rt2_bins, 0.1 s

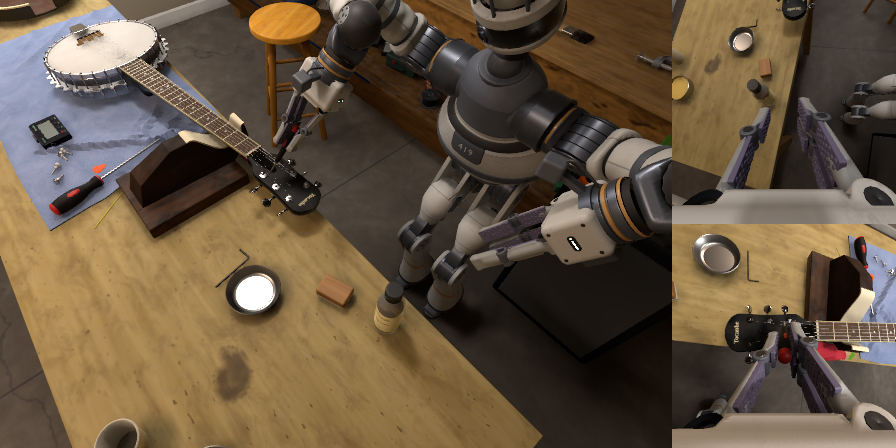R 493 -139 162, 56 -17 -81, 11 -96 27, 13. L 443 266 222, 25 -50 -83, -96 -21 -17, 35. Camera 780 349 670, -37 -45 -81, -77 63 0

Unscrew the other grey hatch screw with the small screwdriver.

0 128 129 128 127 128 127 255 128 128 128 128 128 128 181
